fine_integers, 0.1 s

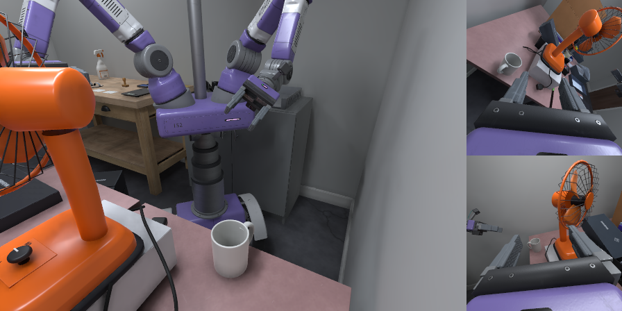R 391 -365 381, 82 56 -7, 57 -82 5, 94. L 464 23 284, 60 -71 -36, -49 -69 53, 62. Camera 1000 -153 463, -86 25 -45, 28 96 -1
39059,-36452,38057,-19547,-6581,-18514,9400,46404,2303,28434,20858,-2732,10698,6202

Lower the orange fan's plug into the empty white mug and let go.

39067,-36472,38044,-19539,-6582,-18511,9400,46836,-1935,26721,21666,-1035,9831,5802
